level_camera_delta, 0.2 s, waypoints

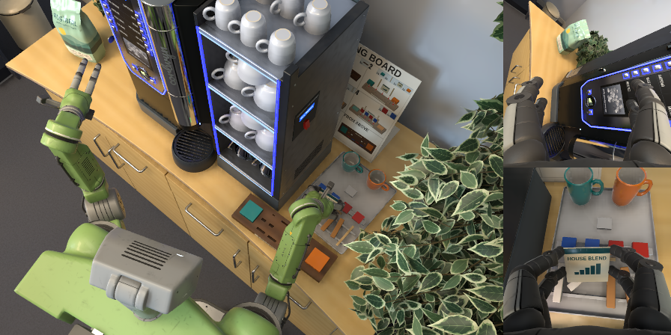R 224 1428 599, 37 79 50, 80 1 -60, 64, tips 18 -40 146, 18 40 146, -18 40 146, -18 -40 146. L -484 1053 785, -9 44 89, 46 -78 43, 126, tips 18 74 147, 18 -74 147, -18 -74 147, -18 74 147. Base. Camera 1493, -1 89 45, 100 2 0

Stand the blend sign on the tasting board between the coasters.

R474496483515501489485t500517497i500474495m500475495r500524495 L500500500500500500500 B500500500
